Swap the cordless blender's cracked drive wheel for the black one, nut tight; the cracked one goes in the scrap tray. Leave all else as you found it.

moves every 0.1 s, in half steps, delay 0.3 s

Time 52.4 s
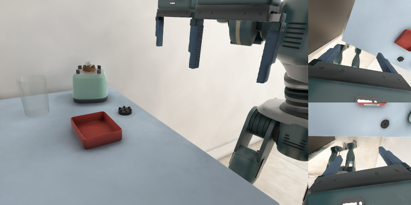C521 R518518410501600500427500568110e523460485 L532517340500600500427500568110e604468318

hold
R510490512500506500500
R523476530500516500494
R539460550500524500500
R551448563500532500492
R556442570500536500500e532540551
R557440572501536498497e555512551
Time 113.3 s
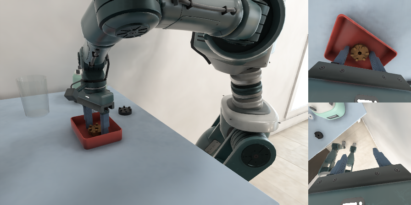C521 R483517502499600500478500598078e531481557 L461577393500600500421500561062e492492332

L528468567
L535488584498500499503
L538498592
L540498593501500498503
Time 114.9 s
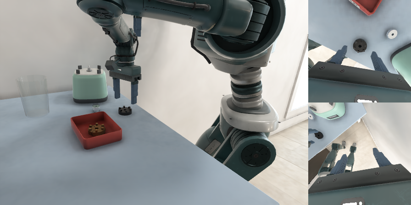C521 R483517502499600500478500598078e531481557 L478567433500600500421500561073e477486362

L500534500
L500530500
L500518500
hold
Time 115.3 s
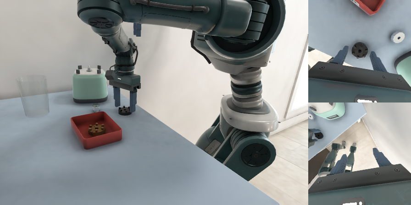C521 R483517502499600500478500598078e531481557 L477576432500600500421500561067e476491363

hold
L500500500500500500460
L500500500500500500460
L500500500500500500460
L500500500500500500460
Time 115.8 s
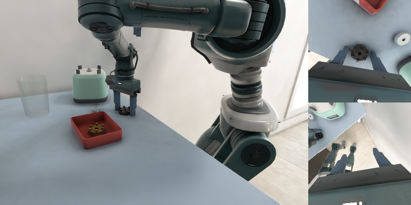C521 R483517502499600500478500598078e531481557 L477579432500600500420500561066e476493364

L500500500500500500490
L500500500500500500490
L500500500500500500490
hold
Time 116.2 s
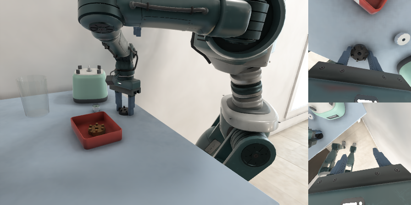C521 R483517502499600500478500598078e531481557 L477579432500600500420500561049e476493364

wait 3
L497474501
L494446503
L480426517500502500500e503456504
L464420531500504500500
L455418540500504500500
L451420542500504500500
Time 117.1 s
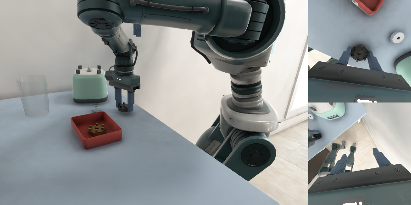C521 R483517502499600500478500598078e531481557 L477573432500600500420500561049e476490363

L448420543500504500500
L446422544500504500500
L440432550500506500500
L433444555499506502500
